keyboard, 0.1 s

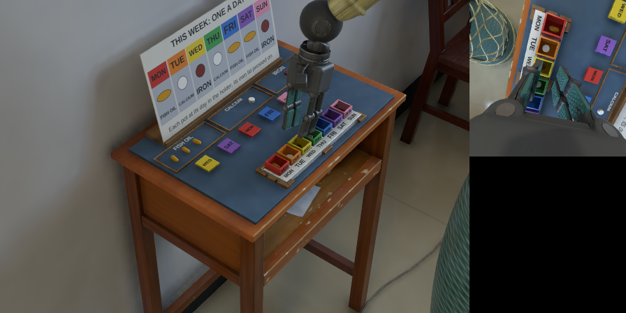R 126 1057 1297, -16 97 -20, -78 0 63, 29. Camera 1929, -1 66 75, 100 1 0

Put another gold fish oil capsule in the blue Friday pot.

> a24
